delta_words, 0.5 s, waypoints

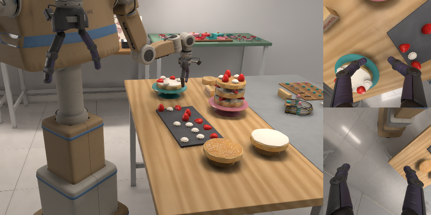R -204 222 723, 0 100 0, 60 0 80, 126, tips 0 -74 146, 0 74 147. L 142 542 1602, 2 100 8, -32 8 -94, 50, tips 0 34 146, 0 -33 147. Base. Camera 1522, 1 40 92, 100 -3 0

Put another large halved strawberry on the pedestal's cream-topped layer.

R right 0i500500500 L left 19 down 19 near 50 tipnear 2 cw 38 tipleft 3 open 1t500500500i500499500 B500500500
